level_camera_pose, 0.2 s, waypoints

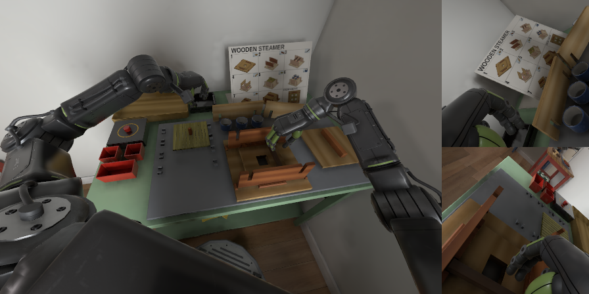R 205 417 346, -2 100 3, -100 -2 -9, 27, tips 15 26 124, 24 68 125, 7 68 125, -10 41 65, -22 40 57. L -80 326 486, 8 94 32, -61 30 -73, 27, tips 15 -25 124, 23 -68 125, 7 -68 125, -10 -40 66, -21 -39 59. Base. Head 20 51. Camera 520, 0 78 63, 100 0 0
R551604336498600503400498491027t500500500i500500500m500500500r500500500l500500500 L480582372508594532439530427027t500500500i500500500m500500500r500500500l500500500 B500500500 E500500

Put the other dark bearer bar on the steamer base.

R552598340499600508400498507028i500499500r500499501l500500501 L480582371508594532439530427028 B500499500
